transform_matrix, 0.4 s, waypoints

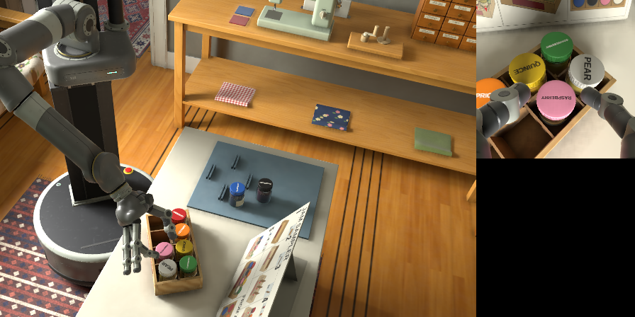R 736 110 887, 61 45 -65, 60 -80 0, 57, tips 0 -41 175, 30 123 158, 0 39 178, -30 123 159. Base. Camera 1603 -92 2087, -65 31 -69, 35 93 8
matrix: 0.519 0.602 0.607 0.736 0.396 -0.798 0.454 0.110 0.758 0.005 -0.653 0.887; gripper: 0.057; thumb: 0.000 -0.041 0.175; index: 0.030 0.123 0.158; middle: 0.000 0.039 0.178; ring: -0.030 0.123 0.159
base: 0.000 0.000 0.000

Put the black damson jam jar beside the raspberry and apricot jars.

matrix: 0.491 0.671 0.556 0.708 0.448 -0.742 0.499 0.182 0.747 0.005 -0.665 0.925; gripper: 0.058; index: 0.030 0.124 0.157; middle: 0.000 0.040 0.178; ring: -0.030 0.125 0.156
